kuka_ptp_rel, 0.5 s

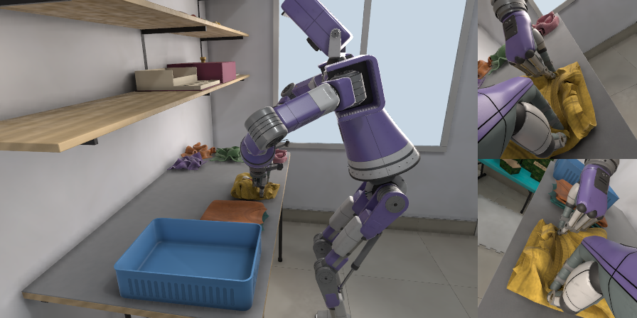R joints 91 53 -114 116 55 -23 0, 345 -95 18, 0 0 -100, 26 96 0, 0, tips 16 41 123, 18 55 125, 7 45 63, -10 43 56. L joints 97 43 -121 113 55 -21 5, 348 50 20, 1 -1 -100, -16 99 -1, 0, tips 14 -40 123, 16 -55 125, 7 -45 62, -10 -43 56. Torso joints 454. Base. Camera 191 1211 569, 20 -93 -32, -98 -20 -3

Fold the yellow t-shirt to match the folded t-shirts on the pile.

R: PTP_REL {A1 -5.68, A2 2.92, A3 3.29, A4 5.15, A5 -9.30, A6 -2.97, A7 5.53}
L: PTP_REL {A1 -5.62, A2 3.18, A3 3.82, A4 5.14, A5 -8.83, A6 -4.33, A7 4.66}
